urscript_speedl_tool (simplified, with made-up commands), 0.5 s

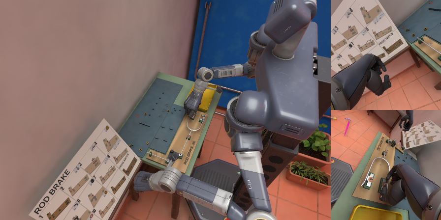R 153 981 798, -1 100 0, -55 -1 -83, 13, tips 18 27 107, 18 67 108, 7 43 74, -10 40 66, -22 39 59. L -84 941 372, 0 100 0, 92 0 -40, 3, tips 18 -34 106, 18 -60 108, 7 -44 74, -10 -40 66, -22 -39 60. Base. Camera 1005, 0 76 65, 100 0 0

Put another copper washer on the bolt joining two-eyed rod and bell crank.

right: speedl(in_tool([0.000, 0.001, -0.042, 0.00, 0.00, 0.00]), a=5)
right: rq_move(221)
right: set_thumb([0.000, 0.000, 0.000])
right: set_index([0.000, 0.000, 0.000])
right: set_middle([0.000, 0.000, 0.000])
right: set_ring([0.000, 0.000, 0.000])
right: set_little([0.000, 0.000, 0.000])
left: speedl(in_tool([0.000, 0.000, 0.000, 0.00, 0.00, 0.00]), a=5)
left: rq_move(246)
left: set_thumb([0.000, 0.000, 0.000])
left: set_index([0.000, 0.000, 0.000])
left: set_middle([0.000, 0.000, 0.000])
left: set_ring([0.000, 0.000, 0.000])
left: set_little([0.000, 0.000, 0.000])
set_base([0.000, 0.000, 0.000])
